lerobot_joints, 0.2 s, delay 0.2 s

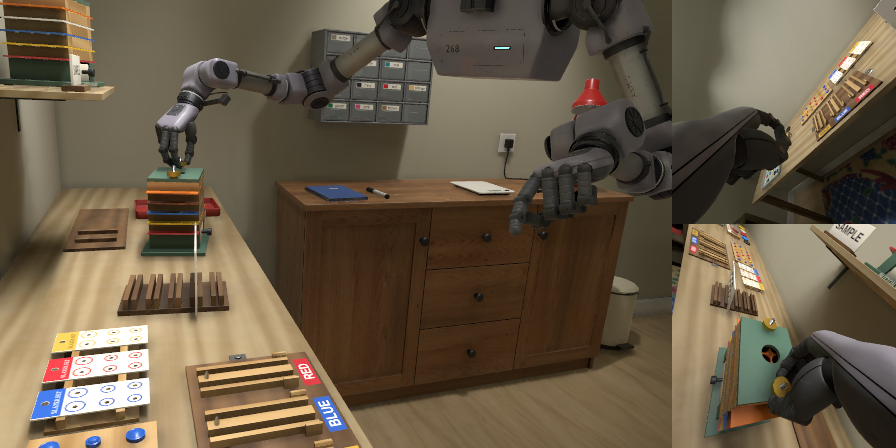R joints 9 54 90 68 -65 -24, 498 -536 195, -2 -1 -100, 93 37 -2, 26, tips 17 26 124, 22 66 125, 5 68 125, -12 41 57, -27 39 52. L joints -15 27 124 2 -48 3, 472 387 220, 43 30 -86, -90 25 -36, 0, tips 32 -78 94, 26 -110 121, 5 -40 64, -11 -38 59, -27 -36 54. Torso joints 614. Base. Camera 1122 654 396, -68 -69 -26, -72 69 5
{"right_j1.pos": 8.5, "right_j2.pos": 53.7, "right_j3.pos": 89.8, "right_j4.pos": 67.8, "right_j5.pos": -65.3, "right_j6.pos": -24.3, "right_grip.pos": 27, "right_thumb_x.pos": 16.9, "right_thumb_y.pos": 25.9, "right_thumb_z.pos": 123.8, "right_index_x.pos": 22.2, "right_index_y.pos": 65.9, "right_index_z.pos": 124.8, "right_middle_x.pos": 5.0, "right_middle_y.pos": 67.9, "right_middle_z.pos": 124.7, "right_ring_x.pos": -11.6, "right_ring_y.pos": 41.4, "right_ring_z.pos": 56.8, "right_little_x.pos": -27.4, "right_little_y.pos": 38.8, "right_little_z.pos": 52.1, "left_j1.pos": -14.9, "left_j2.pos": 27.4, "left_j3.pos": 123.9, "left_j4.pos": 2.3, "left_j5.pos": -47.7, "left_j6.pos": 2.6, "left_grip.pos": 0, "left_thumb_x.pos": 32.4, "left_thumb_y.pos": -78.2, "left_thumb_z.pos": 94.0, "left_index_x.pos": 26.5, "left_index_y.pos": -110.1, "left_index_z.pos": 121.2, "left_middle_x.pos": 5.0, "left_middle_y.pos": -40.1, "left_middle_z.pos": 64.2, "left_ring_x.pos": -11.2, "left_ring_y.pos": -37.7, "left_ring_z.pos": 58.9, "left_little_x.pos": -26.8, "left_little_y.pos": -36.0, "left_little_z.pos": 54.4, "t1.pos": 613.9, "forward.pos": 0.0, "left.pos": 0.0, "turn_left.pos": 0.0}

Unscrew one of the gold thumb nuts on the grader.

{"right_j1.pos": 5.0, "right_j2.pos": 42.4, "right_j3.pos": 99.5, "right_j4.pos": 23.0, "right_j5.pos": -71.2, "right_j6.pos": 35.0, "right_grip.pos": 25, "right_thumb_x.pos": 16.9, "right_thumb_y.pos": 27.2, "right_thumb_z.pos": 123.8, "right_index_x.pos": 22.3, "right_index_y.pos": 63.8, "right_index_z.pos": 124.9, "right_middle_x.pos": 5.0, "right_middle_y.pos": 67.7, "right_middle_z.pos": 125.1, "right_ring_x.pos": -11.7, "right_ring_y.pos": 41.1, "right_ring_z.pos": 57.0, "right_little_x.pos": -27.6, "right_little_y.pos": 38.7, "right_little_z.pos": 52.2, "left_j1.pos": -14.8, "left_j2.pos": 27.4, "left_j3.pos": 123.8, "left_j4.pos": 2.2, "left_j5.pos": -47.7, "left_j6.pos": 2.5, "left_grip.pos": 0, "left_thumb_x.pos": 32.3, "left_thumb_y.pos": -78.2, "left_thumb_z.pos": 94.0, "left_index_x.pos": 26.7, "left_index_y.pos": -109.6, "left_index_z.pos": 121.0, "left_middle_x.pos": 5.0, "left_middle_y.pos": -39.9, "left_middle_z.pos": 65.0, "left_ring_x.pos": -10.8, "left_ring_y.pos": -37.7, "left_ring_z.pos": 58.9, "left_little_x.pos": -26.9, "left_little_y.pos": -36.0, "left_little_z.pos": 54.3, "t1.pos": 613.8, "forward.pos": -0.1, "left.pos": -0.1, "turn_left.pos": 0.0}
